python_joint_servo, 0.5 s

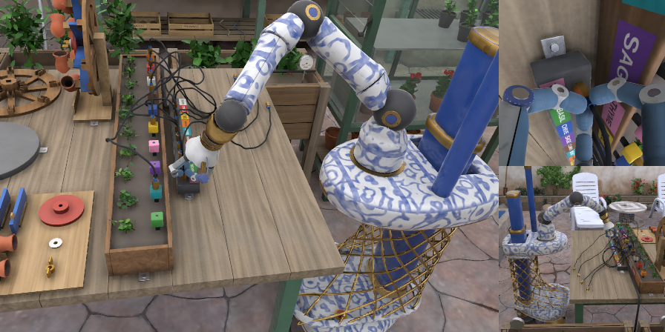R joints -144 -53 -119 104 -88 58 102, 616 -9 49, 40 -25 -88, 71 -52 48, 6, tips 0 -4 125, 14 9 132, -9 9 129. Torso joints 491. Base. Camera 697 870 805, -22 -75 -63, -97 21 9
arm.servo_j([-2.512, -0.923, -2.078, 1.821, -1.541, 1.013, 1.776])
arm.gripper.move(0.006)
arm.move_thumb(0.000, -0.004, 0.125)
arm.move_index(0.014, 0.009, 0.132)
arm.move_middle(-0.009, 0.009, 0.129)
torso.move(0.491)
base.move(0.000, 0.000, 0.000)

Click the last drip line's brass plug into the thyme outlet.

arm.servo_j([-2.504, -0.907, -2.056, 1.812, -1.493, 1.036, 1.741])
arm.gripper.move(0.028)
arm.move_thumb(0.000, -0.022, 0.133)
arm.move_index(0.019, 0.011, 0.133)
arm.move_middle(-0.020, 0.012, 0.133)
